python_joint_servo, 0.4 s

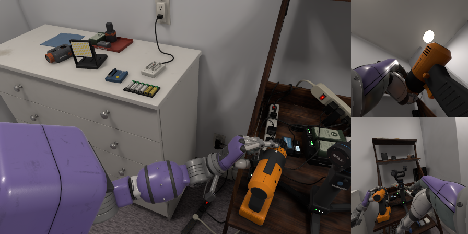R joints 15 48 109 133 101 -87 49, 310 -429 199, 71 41 -58, 69 -59 42, 96, tips 15 -12 123, 21 106 124, 4 106 125, -13 107 122. L joints 113 -15 -67 45 37 38 27, 652 -312 167, 34 -94 5, 0 -5 -100, 27, tips 15 -19 124, 14 -77 125, 6 -44 63, -10 -43 56. Torso joints 139. Camera 185 -266 654, 68 33 -66, 41 -91 -3
right.servo_j([0.258, 0.832, 1.898, 2.328, 1.758, -1.521, 0.849])
right.gripper.move(0.096)
right.move_thumb(0.015, -0.012, 0.123)
right.move_index(0.021, 0.106, 0.124)
right.move_middle(0.004, 0.106, 0.125)
right.move_ring(-0.013, 0.107, 0.122)
left.servo_j([1.971, -0.253, -1.167, 0.779, 0.639, 0.669, 0.473])
left.gripper.move(0.027)
left.move_thumb(0.015, -0.019, 0.124)
left.move_index(0.014, -0.077, 0.125)
left.move_middle(0.006, -0.044, 0.063)
left.move_ring(-0.010, -0.043, 0.056)
torso.move(0.139)

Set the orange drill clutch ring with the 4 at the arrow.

right.servo_j([0.258, 0.836, 1.901, 2.327, 1.759, -1.523, 0.851])
left.servo_j([1.970, -0.191, -1.211, 0.876, 0.742, 0.653, 0.408])
left.gripper.move(0.032)
left.move_thumb(0.015, -0.015, 0.124)
left.move_index(0.014, -0.081, 0.125)
left.move_ring(-0.010, -0.042, 0.056)
torso.move(0.138)
